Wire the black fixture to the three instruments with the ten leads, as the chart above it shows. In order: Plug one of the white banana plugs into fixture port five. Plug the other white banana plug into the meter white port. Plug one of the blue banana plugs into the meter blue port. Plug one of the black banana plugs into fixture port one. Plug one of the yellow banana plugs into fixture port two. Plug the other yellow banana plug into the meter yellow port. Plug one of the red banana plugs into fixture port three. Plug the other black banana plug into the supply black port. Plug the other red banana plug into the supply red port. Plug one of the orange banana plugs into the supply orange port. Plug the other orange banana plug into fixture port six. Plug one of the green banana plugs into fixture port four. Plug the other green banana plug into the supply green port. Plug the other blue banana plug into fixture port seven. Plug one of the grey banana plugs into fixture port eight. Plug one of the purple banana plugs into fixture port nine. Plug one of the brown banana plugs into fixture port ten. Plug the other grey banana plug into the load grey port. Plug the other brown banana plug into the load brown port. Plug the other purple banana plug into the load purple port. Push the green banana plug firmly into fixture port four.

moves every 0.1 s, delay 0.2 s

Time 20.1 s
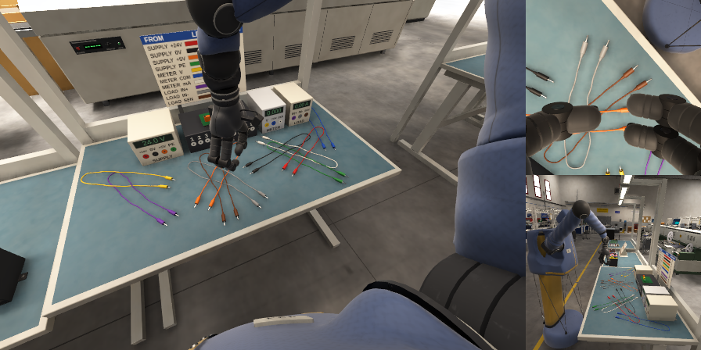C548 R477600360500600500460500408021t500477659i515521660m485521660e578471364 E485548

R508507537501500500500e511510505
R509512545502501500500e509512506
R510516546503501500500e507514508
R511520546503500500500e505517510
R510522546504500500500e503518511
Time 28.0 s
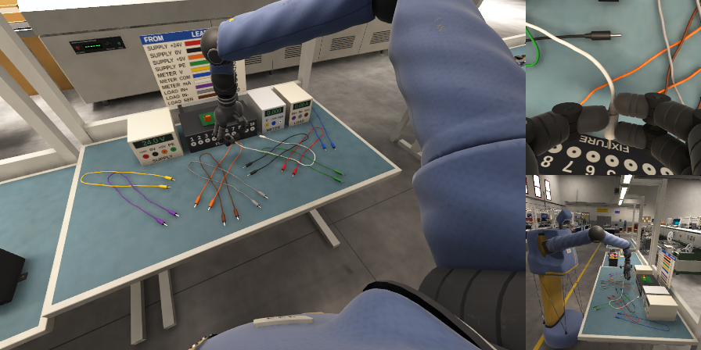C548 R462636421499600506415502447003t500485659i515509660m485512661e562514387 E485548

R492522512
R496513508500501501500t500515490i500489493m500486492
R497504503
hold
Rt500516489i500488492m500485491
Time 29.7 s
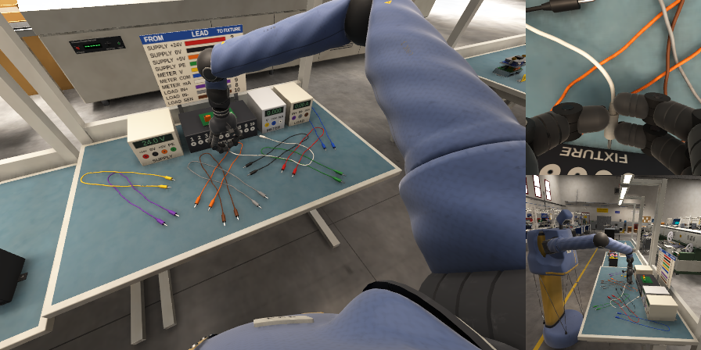C548 R458647426497600506412500453003t500485660i515509660m485512661e557523389 E485548

R497499504
R497500504500501500500
R497499504
R497498504501501500500
R497498504501501500500
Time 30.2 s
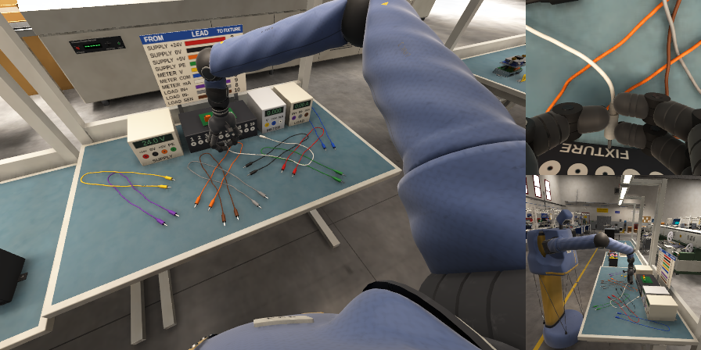C548 R456647429497600506411500454003t500485660i515509660m485512661e555524389 E485548

R497499504
R497499504500501500500e494500500
R497499504
R496499504500501500500
R496500504
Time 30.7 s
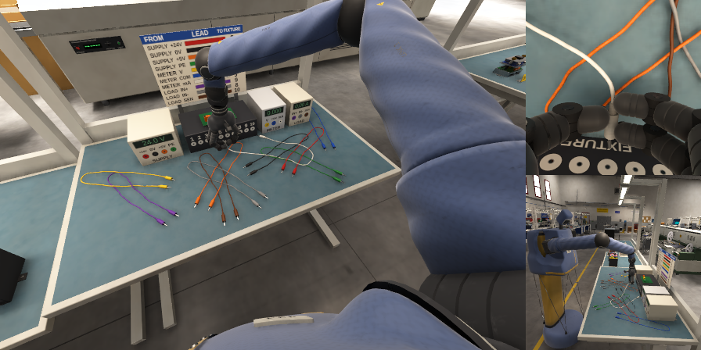C548 R455647432497600506410500456003t500485660i515509660m485512661e553523389 E485548

R496499504501501500500
R497498504
R497498504
R497499504500501500500
R497499504
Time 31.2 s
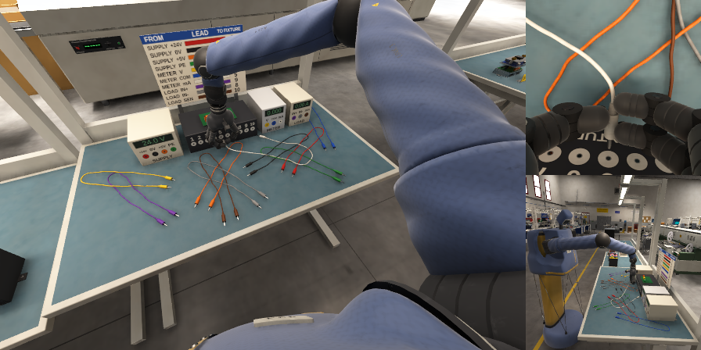C548 R454648434497600507410500457003t500485660i515509660m485512661e551524389 E485548

R497499504
R497498504
R497498504
R497499503
R497499503
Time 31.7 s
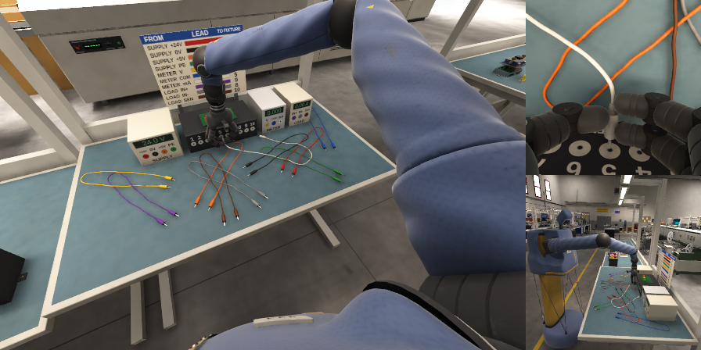C548 R452648437497600506410500457003t500485660i515509660m485512661e549525389 E485548

hold
hold
hold
R498499503
R496499506
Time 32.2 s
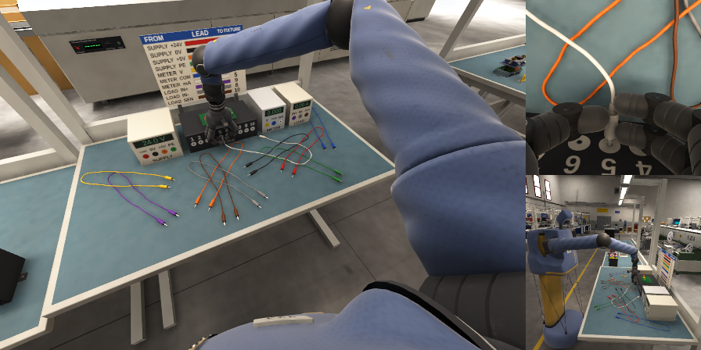C548 R452648438497600506410500457003t500485660i515509660m485512661e548525389 E485548

R495499507
R496498507
R495498509
R495498510
hold
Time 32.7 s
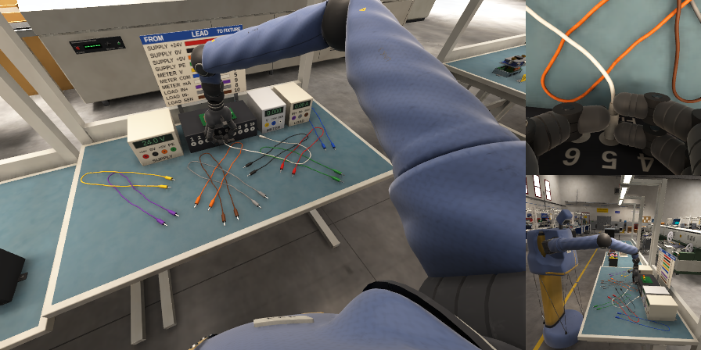C548 R450648441498600506410500457002t500485659i515509660m485512661e544526390 E485548

hold
R498498504
R500498501
R500497500
hold
